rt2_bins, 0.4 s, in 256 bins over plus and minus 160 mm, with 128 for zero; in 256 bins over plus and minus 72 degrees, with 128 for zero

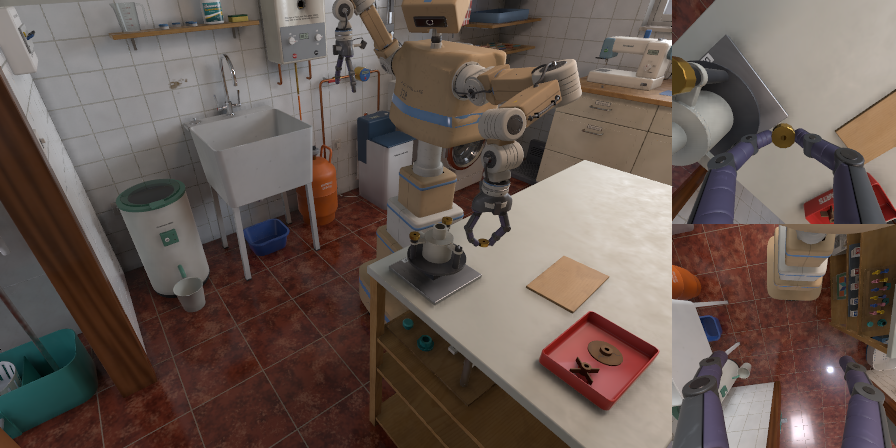R 337 -84 387, 0 0 -100, 0 100 0, 126, tips 0 -74 146, 0 74 147. L 266 624 119, 0 0 -100, -92 39 0, 21, tips 0 18 146, 0 -19 146. Base. Camera 898 1207 702, -30 -78 -55, -92 39 -5

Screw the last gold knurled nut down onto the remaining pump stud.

0 128 128 128 128 128 128 0 128 128 128 128 128 128 160 131 154 128 128 205 244 128 128 128 128 128 128 128 128 128
